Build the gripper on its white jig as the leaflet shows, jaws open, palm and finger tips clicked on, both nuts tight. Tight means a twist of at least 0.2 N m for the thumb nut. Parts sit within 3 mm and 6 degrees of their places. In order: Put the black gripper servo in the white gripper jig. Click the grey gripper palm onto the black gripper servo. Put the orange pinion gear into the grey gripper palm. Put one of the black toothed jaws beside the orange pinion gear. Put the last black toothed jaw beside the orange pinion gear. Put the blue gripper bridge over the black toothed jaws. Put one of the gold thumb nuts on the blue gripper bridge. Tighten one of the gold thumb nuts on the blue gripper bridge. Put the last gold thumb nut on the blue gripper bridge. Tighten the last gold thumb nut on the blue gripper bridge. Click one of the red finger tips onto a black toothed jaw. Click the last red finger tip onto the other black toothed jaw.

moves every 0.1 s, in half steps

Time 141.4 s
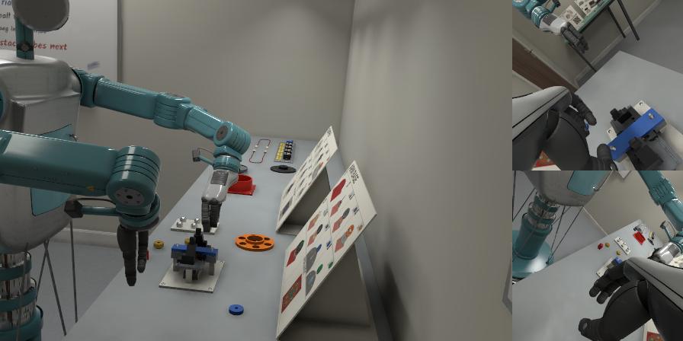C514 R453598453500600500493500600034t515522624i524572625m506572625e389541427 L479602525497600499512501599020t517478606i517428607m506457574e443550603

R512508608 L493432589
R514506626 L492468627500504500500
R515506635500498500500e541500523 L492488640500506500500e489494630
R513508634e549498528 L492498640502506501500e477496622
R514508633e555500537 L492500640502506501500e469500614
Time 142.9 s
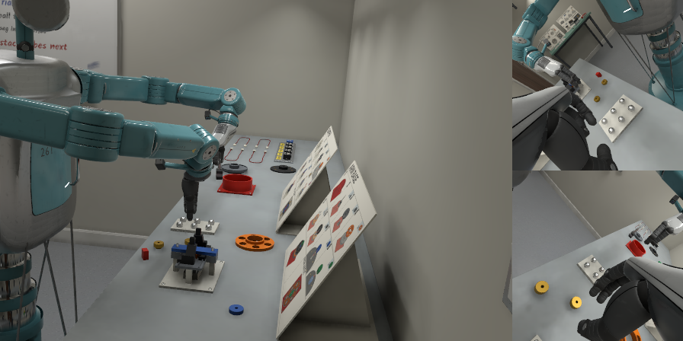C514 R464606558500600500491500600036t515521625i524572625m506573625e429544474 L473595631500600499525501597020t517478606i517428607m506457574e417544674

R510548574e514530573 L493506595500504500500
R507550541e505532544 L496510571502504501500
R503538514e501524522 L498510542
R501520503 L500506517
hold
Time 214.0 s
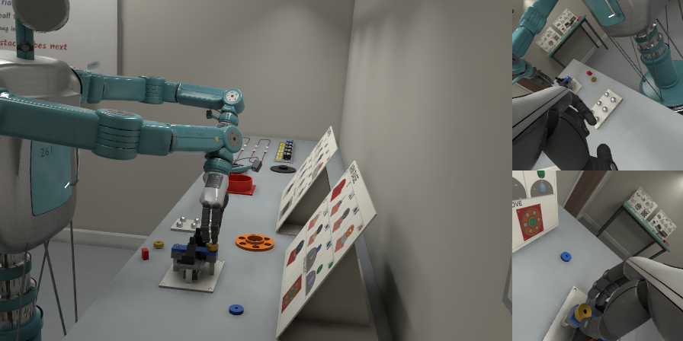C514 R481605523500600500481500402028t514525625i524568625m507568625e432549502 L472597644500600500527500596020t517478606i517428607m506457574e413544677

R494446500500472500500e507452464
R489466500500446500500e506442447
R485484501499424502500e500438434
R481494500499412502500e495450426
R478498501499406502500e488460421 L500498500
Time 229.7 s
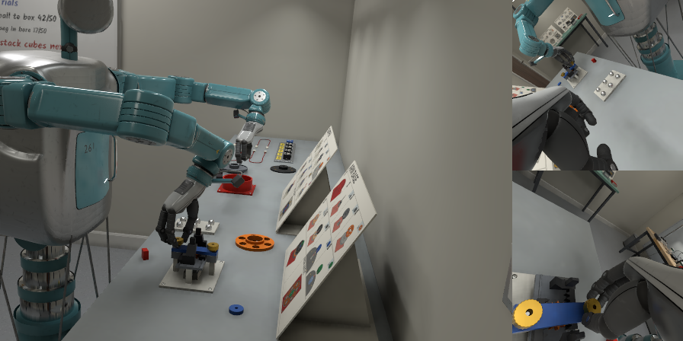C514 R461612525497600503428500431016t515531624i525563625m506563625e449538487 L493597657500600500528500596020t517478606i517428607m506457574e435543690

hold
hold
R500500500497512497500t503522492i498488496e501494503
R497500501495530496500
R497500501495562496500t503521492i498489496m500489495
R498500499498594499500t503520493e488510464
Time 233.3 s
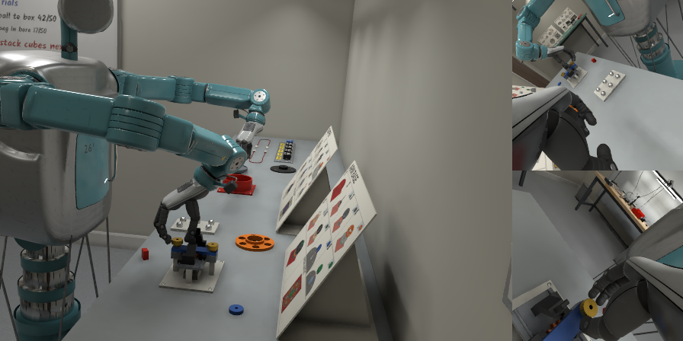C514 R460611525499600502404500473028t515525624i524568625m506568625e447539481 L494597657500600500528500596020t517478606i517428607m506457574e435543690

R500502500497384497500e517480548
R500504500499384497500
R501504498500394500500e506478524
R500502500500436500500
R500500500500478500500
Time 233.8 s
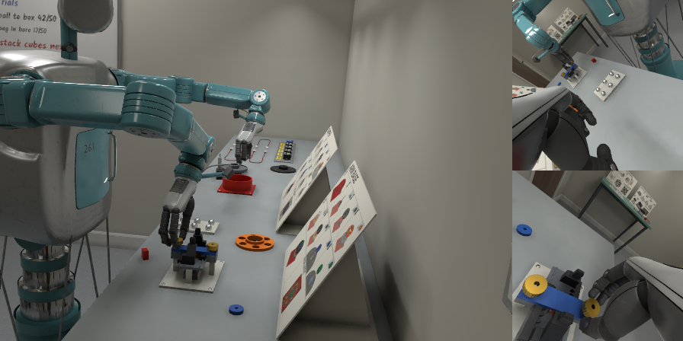C514 R460612525499600500463500407028t515525624i524568625m506568625e450534489 L493597657500600500528500596020t517478606i517428607m506457574e436543690

hold
hold
R501500498498502499500t500503500i500498500m500497500
R501500498499504497500t500505500i500496500m500495500
R500500500501506498500m500495500
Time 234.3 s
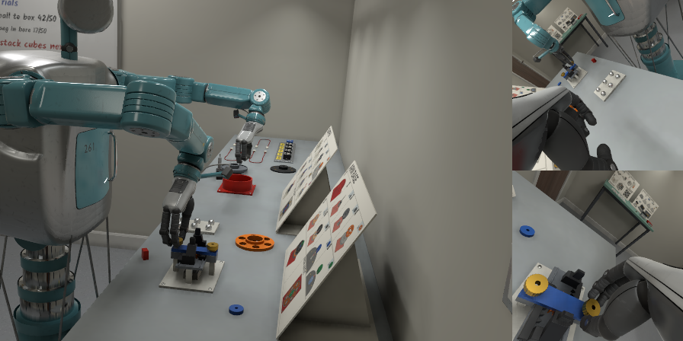C514 R461612525501600500463500407022t515528624i524566625m506565625e450534489 L494597657500600500528500596020t517478606i517428607m506457574e435543690

R500500500500512500500t500504500i500496500m500496500
R502500501500546500500t501506498m500497498
R502500501500580500500t503522492i498491497m499490495
R501500498500598500500t505535485i497485494m499484492e494518476
R501500498500602500500t505536483i497483493m499482491
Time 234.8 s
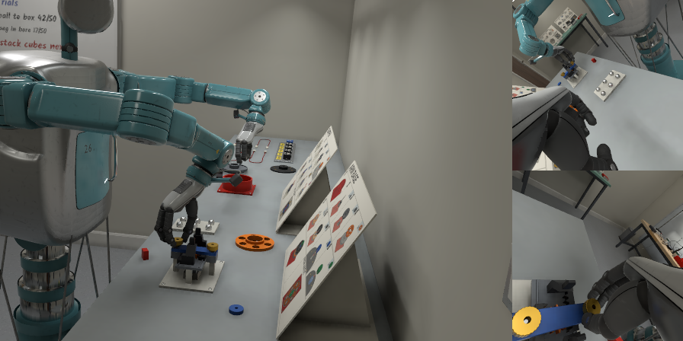C514 R461612525501600500417500444017t515531623i523564625m506563625e449537486 L494597657500600500528500596020t517478606i517428607m506457574e435543690

R500500500500602500500t505536483i498482493m499481491
R500500500500600500500e480510450
R500500500501600498500t504534484m500482492
R501500498501602498500t504531486i496484494m501486493e468502435
R499500497502602501500t503527489i496487496m501488495
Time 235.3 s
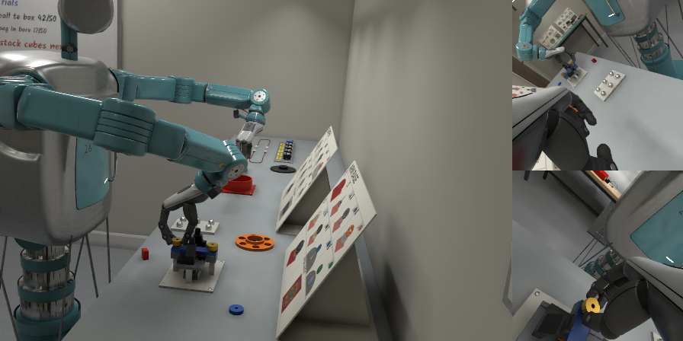C514 R461612525500600499406501534015t515532624i525563625m506561624e443540473 L494597657500600500528500596020t517478606i517428607m506457574e435544690

R499500497502600501500t503524491i496489496m500490496e454498428
R499500497501600498500t502521493i497489497m500491497
R498500499501600498500t502519494i498490497m500492497
R498500499501602498500t502517495m500493497e438486435
R498500499500600500500t503516495i498491497
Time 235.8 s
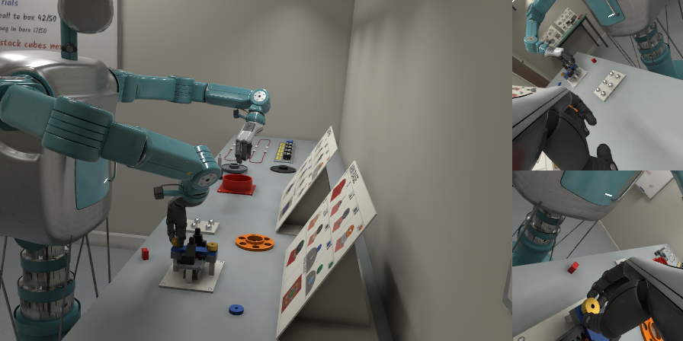C514 R461612525500600499472501596017t514531624i524564625m506562625e429539455 L494597657500600500528500596020t517478606i517428607m506457574e435543690

R498500499501590498500t503515495m500494497e451472459
R498502499501580498500t503516495
R497500501503564499500t503520493i498489497m500492497
R497500501502534501500t503525491i498487496m499489496
Rt504527489i498486495
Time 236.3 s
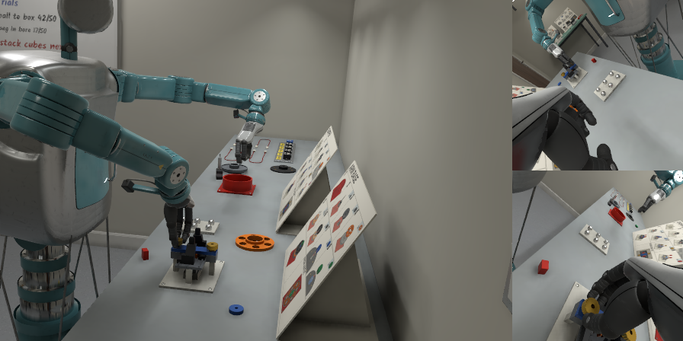C514 R461612525500600500526500597016t514531624i524564625m506562625e420532448 L493597657500600500528500596020t517478606i517428607m506457574e435543690

R499500502500502500500t504526490
Rt504524491m500490496
hold
Rt504522492i498488496m500491496
R500500500500498500500t503514496i498493498m500495498
R498500499500494500500t500502500i500499500m500499500
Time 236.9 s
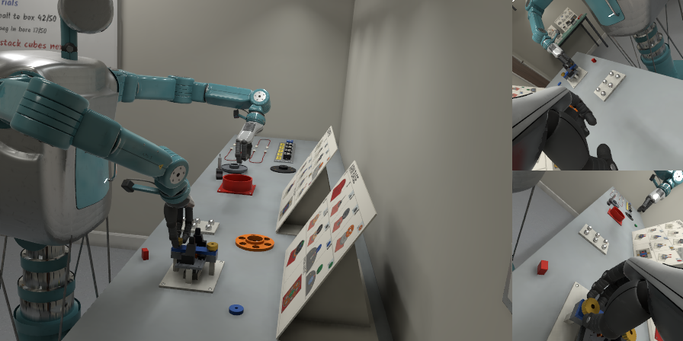C514 R461612525500600500526500597016t514531624i524564625m505561625e420532448 L494597657500600500528500596020t517478606i517428607m506457574e435543690

R500500500500480500500t500499500i500501500m500501500
R501500498498450499500t500499500i500501500m500501500
R501498498500424500500t500499500i500502500m500502500
R498498499499406502500t500498500i500502500m500503500
R499496502500394500500t500497500i500503500m500503500e563520557
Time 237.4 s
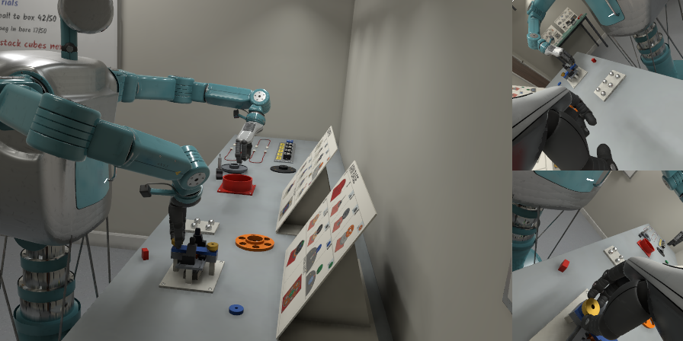C514 R461611524500600499475501597022t514528624i525567625m505565625e426539452 L493597657500600500528500596020t517478606i517428607m506457574e435543690

R501498503500386500500i500501499
R502498501500384500500i500499500m500502500e569506580
R502500501500384500500t501499500i500499500
R502500501498384499500i499500500m501501500e556496586
R500502500496382499500i499501500m501501500
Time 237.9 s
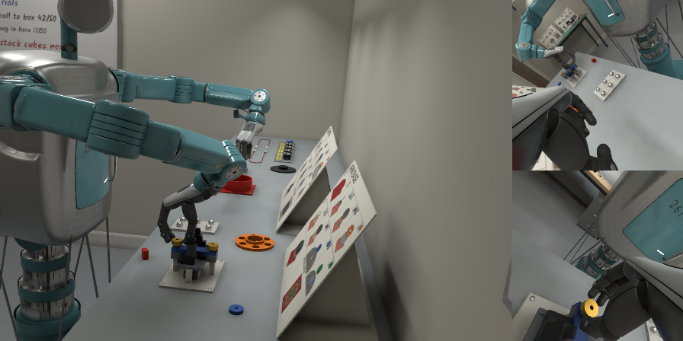C514 R461611525500600501404500526026t514526624i524567625m506568625e442540472 L494597657500600500528500596020t517478606i517428607m506457574e435543690

R500500500496382499500e537488575
R500500500498384499500
R503502499499384497500e520482552
R501504498499384497500
R500504500498384499500e509478529
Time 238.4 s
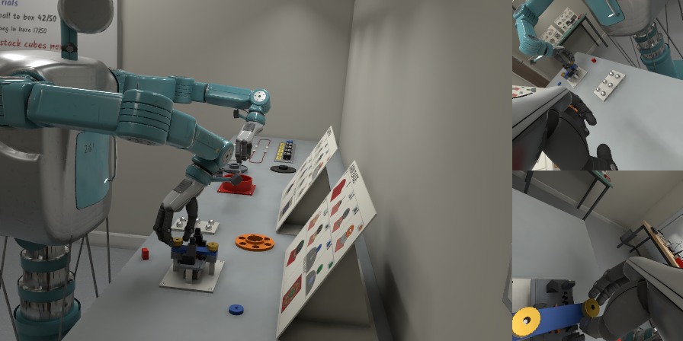C514 R461611525500600501431501428027t515526624i524568625m506568625e449537487 L494597657500600500528500596020t517478606i517428607m506457574e435543690

R500504500498414499500
R500500500498460499500
R500500500
R500500500500500500500
Rt500501500
Rt500505500i500496500m500495500
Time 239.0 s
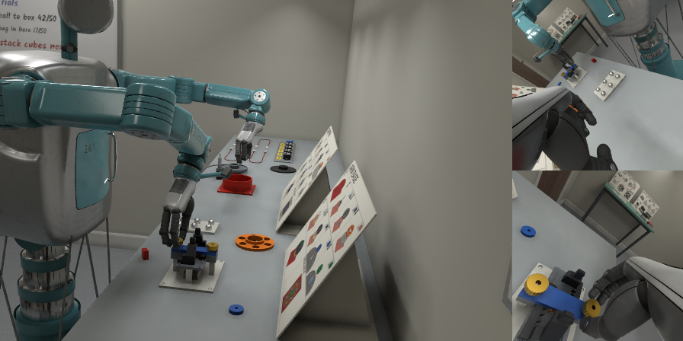C514 R461612525500600499464500407027t515526624i524568625m506568625e450535489 L494597657500600500528500596020t517478606i517428607m506457574e435544690

R500500500502504501500
R500500500502506501500t500505500i500496500m500495500
R500500500500506500500t501501500i500501500m500499500
R500500500500530500500t502516495i499493498m500493497
R500500500500568500500t504530487i498486495m499486493
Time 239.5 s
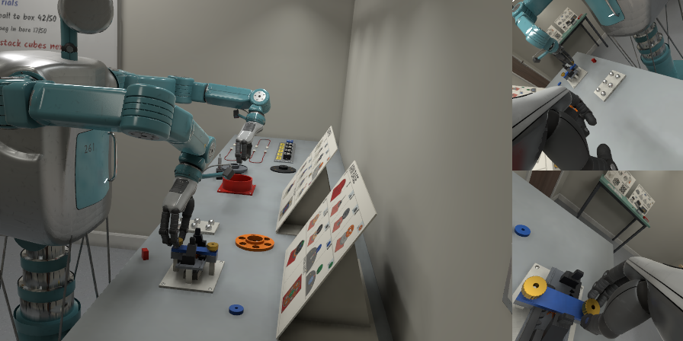C514 R461612525500600500454500411019t515530624i524565625m506564625e450536488 L493597657500600500528500596020t517478606i517428607m506457574e435544690

R501502498500594500500t505535483i498482493m499483491e494516481
R501500498500600500500t504533484
R500500500500602500500t505534484i497481493m499482492
R500500500500602500500e481510453
R501500498500600500500t505532485i496483494m499483493
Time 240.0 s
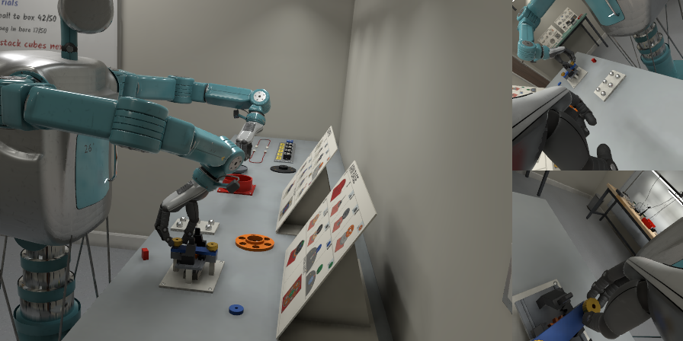C514 R461612525500600500402500481015t515532624i525563625m505563624e447540480 L494597657500600500528500596020t517478606i517428607m506457574e435543690

R501498498500600500500t504530487i497485495m500486494
R498500499502602501500t504526490i497487496m501488495e463502431
R498500499502602501500t503523491i498488496m501489495
R498500499500600500500t503521492i498489497m500490496
R498500499500600500500t502519493i498490497m499491496e443494428
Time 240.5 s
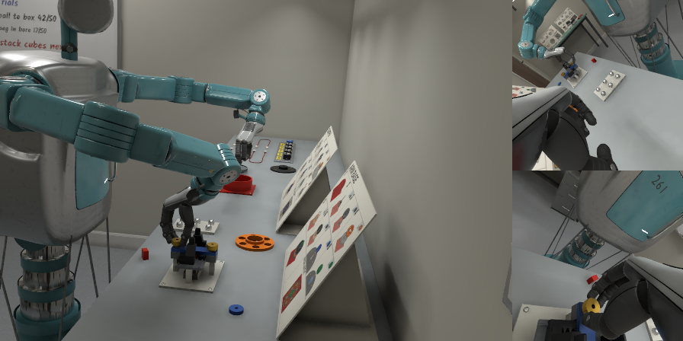C514 R461612525500600500426500568017t515532624i524564625m507563625e436541463 L494597657500600500528500596020t517478606i517428607m506457574e435544690

R498500499500602500500t502518494i498491497
R498500499500602500500e437482439
R498500499501594498500t503520493i498490497
R500500500501584498500t503524492i498489497m500490496e457470465
R500502500500574500500t504527489i498487496m500488495
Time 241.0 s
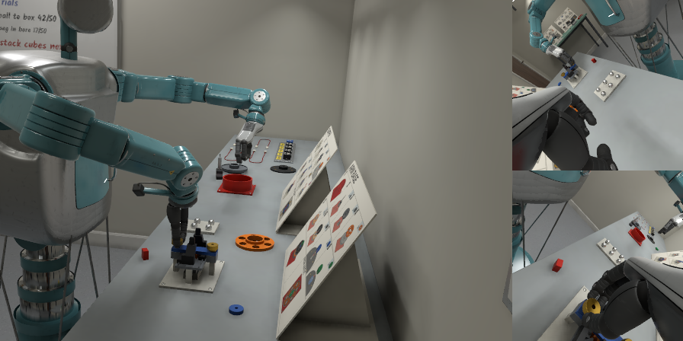C514 R461612525500600499506501600017t515531624i524564625m506563625e422536449 L493597657500600500528500596020t517478606i517428607m506457574e435544690

R500500500502546501500t504528489i498486495m500487495
R497500501502518501500t503527489m500488495
Rt503526490
R500500500t503524491i498488496m500489495
R500500500t503519493i498491497m500491496
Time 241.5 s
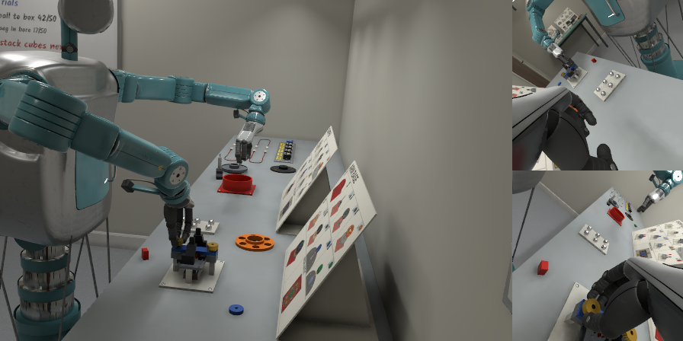C514 R461612525500600500526500596016t514531624i524563625m506563625e420533447 L494597657500600500528500596020t517478606i517428607m506457574e435544690

R500500500500496500500t501508498i499496499m500496499
R500500500500488500500t500499500i500501500m500501500
R500500500498462499500i500501500
R500500500498430499500t500499500i500502500m500502500
R500498500500410500500t499499500i500502500m500502500
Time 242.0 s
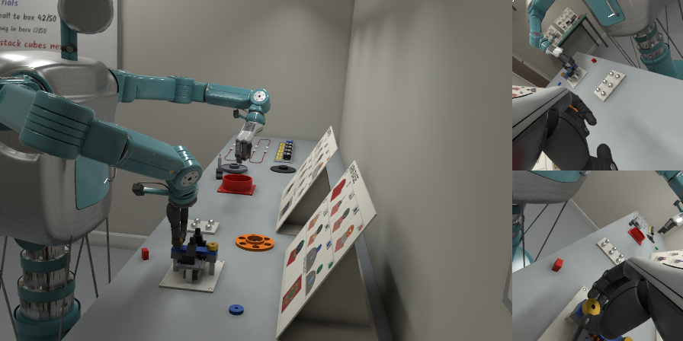C514 R461612524500600499490501600022t515529624i524566625m506565625e423537449 L493597657500600500528500596020t517478606i517428607m506457574e435544690

R500496500502396501500t499498500i500503500m500503500
R500496500502386501500m500503500e567514567
R501498503500384500500i500500499m500501500
R501500503498384499500t500498500i500499500e566500583
R502502501498384499500t501498500
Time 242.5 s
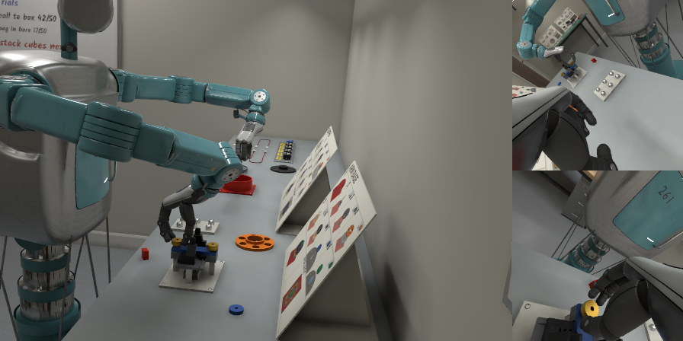C514 R460611525500600501409500542026t514526624i524567625m506568625e439541466 L493597657500600500528500596020t517478606i517428607m506457574e435543690

R502500501498382499500e549494582
R502500501499382497500m500501500
R502500501497384497500i500501500e529484566
R500502500497384497500
R501504498499382497500e516480544
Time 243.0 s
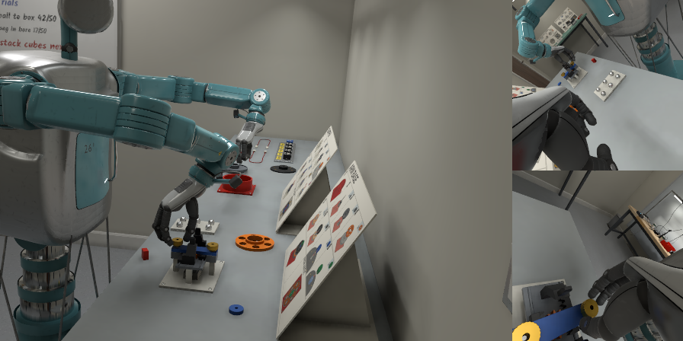C514 R460611525500600501420501441028t515525624i524568625m506568625e448539484 L493597657500600500528500596020t517478606i517428607m506457574e435543690

R501504498498384499500
R500502500498402499500
R499502502498446499500
R500500500500484500500
hold
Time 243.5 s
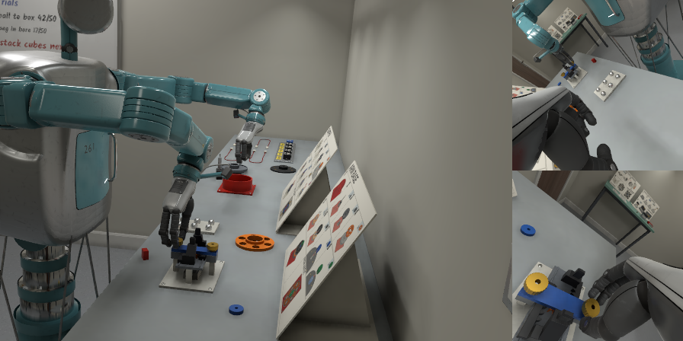C514 R460612525500600500464500407028t515525624i524568625m506568625e450536489 L494597657500600500528500596020t517478606i517428607m506457574e435544690

hold
Rt500504500i500496500m500496500
R503500499501504498500t500505500m500495500
R503500499501506498500i500496500m500495500
R500500500500512500500t501500500i499500500m501500500e501496504
R500500500500544500500t502514496i499494498m500494497
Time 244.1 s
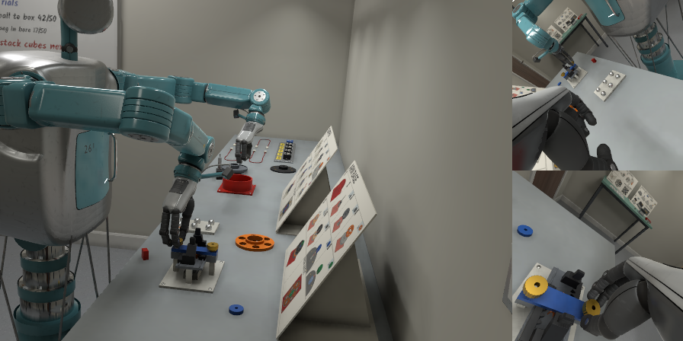C514 R461612525500600500459500409022t515528625i524565625m506565626e450536488 L493597657500600500528500596020t517478606i517428607m506457574e435543690

R502500501500580500500t504529489i498487496m499487494
R502502501500598500500t505538482i497481493m498481491e493520478
R500502500500602500500
R500500500502602501500t505536483i497481493m500481492e485514459
R499500497502602501500t505535483m501483492
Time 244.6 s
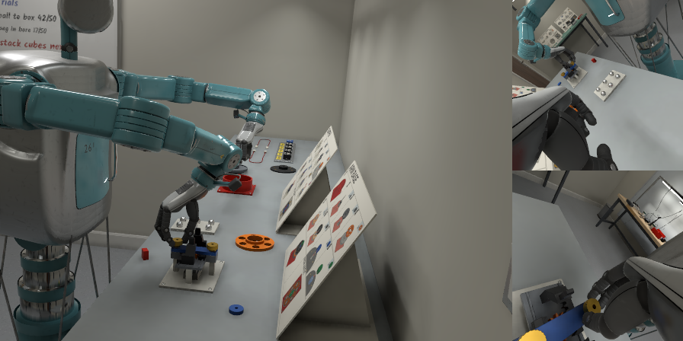C514 R461612525501600500405501470015t515532623i524563625m505563624e447540482 L494597657500600500528500596020t517478606i517428607m506457574e435543690

R501500498500600500500t505533485i497482494m501484493e472508441
R501500498500600500500t504529488i497486495m500486494
R500500500500602500500t504524490i497488496m500488495e459502430
R498502499502602501500t504520493i498490497m499490496
R499502497502600501500t504517495i498492498m499492497e445496427
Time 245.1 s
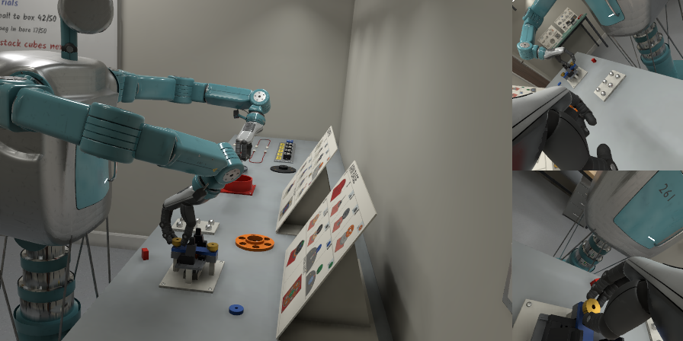C514 R461612525500600500420500559016t514531624i525563625m506563625e438542465 L494597657500600500528500596020t517478606i517428607m506457574e435544690

R501502498501600498500t503515495
R500502500500600500500t503514496i498492498m500493497
R498502499500600500500e441482445
R499502497500590500500t502518494i498490496m500491496
R501502498501580498500t503521493i497489496
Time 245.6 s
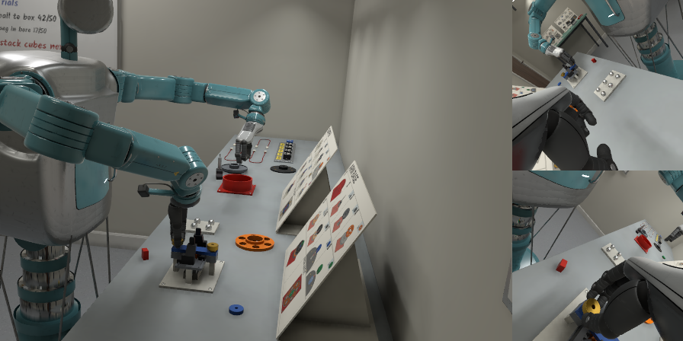C514 R461612525500600499497501600017t515531624i525563625m506563625e423538449 L493597657500600500528500596020t517478606i517428607m506457574e435544690

R500502500501564498500t503522492m500490496e478472486
R500500500502536501500t504526490i497487496m500488495
Rt504527489i498486495
R500502500
hold
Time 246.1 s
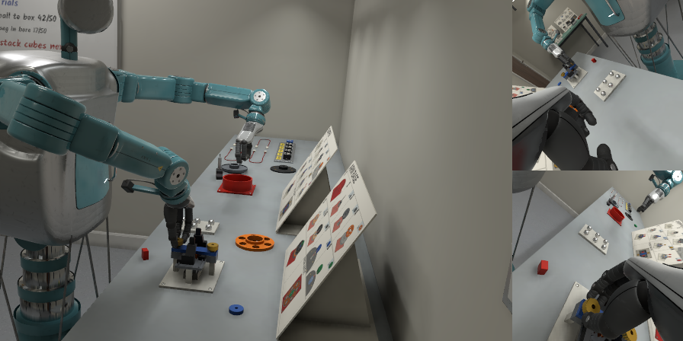C514 R461612525500600500526500596016t515532624i525563625m506563625e420534447 L493597657500600500528500596020t517478606i517428607m506457574e435543690

R500500500500498500500t502516494i498492497m500492497
R500500500500494500500t500503500i499499500m500499500
R500502500498480499500t500499500i500501500m500501500
R500500500498448499500t500499500i500501500m500501500e514540509
R500500500500422500500t500499500i500502500m500502500
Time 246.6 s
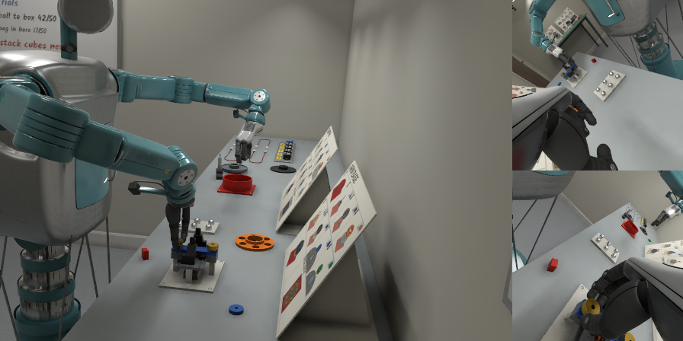C514 R461612524500600499500501600021t516529624i525565625m506565625e421538448 L493597657500600500528500596020t517478606i517428607m506457574e435543690

R500498500502404501500t499498500i500502500m500503500
R501496503500392500500i500502500
R501496503500384500500
R502500501500382500500t500498500i499501500e569506580
R500500500498384499500t500499500
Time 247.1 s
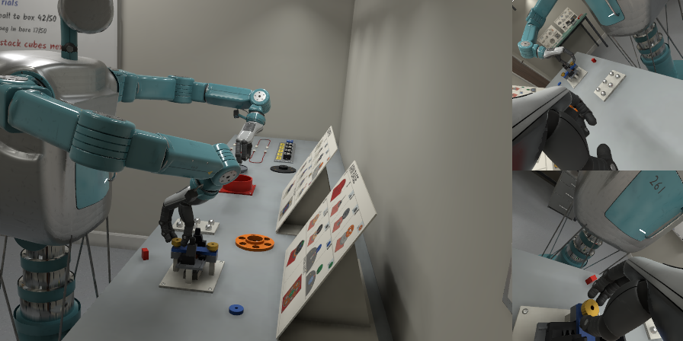C514 R461611525500600501416499553026t515527624i524568625m506567625e436545463 L494597657500600500528500596020t517478606i517428607m506457574e435543690

R501500503499384497500t500499500e557488584
R501502503498382499500t500499500m500501500e547480581
R503500499496382499500
R501500498497384497500e527482561
R500502500499384497500
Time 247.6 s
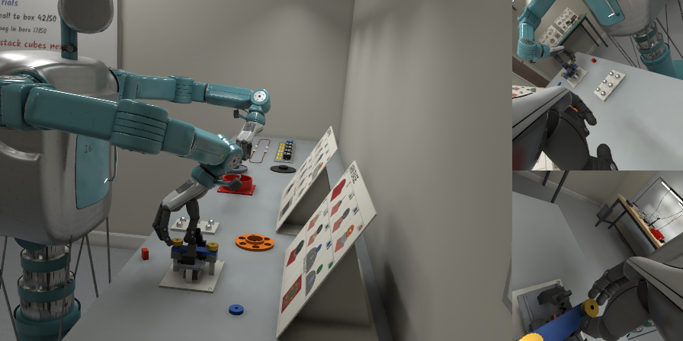C514 R461611525500600501413500451027t515526624i524568625m506568625e447541482 L494597657500600500528500596020t517478606i517428607m506457574e435543690

R500504500499384497500e515476541
R500504500499386497500e511456534
R500502500498418499500
R500500500498464499500
R500500500500492500500
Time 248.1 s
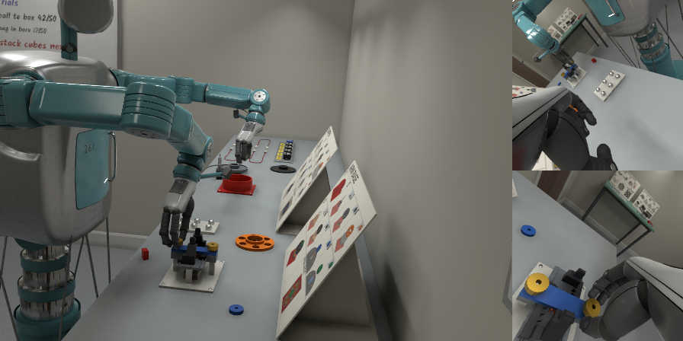C514 R461612525501600500464500407027t515526624i524568625m506568625e450535489 L493597657500600500528500596020t517478606i517428607m506457574e435544690

hold
R500500500t500501500i500499500m500499500
R500500500500502500500t500504500i500495500m500495500
R501500498500504500500
R501500498500506500500t500504500i500495500m500495500
R500500500500508500500t500502500i500499500m500499500
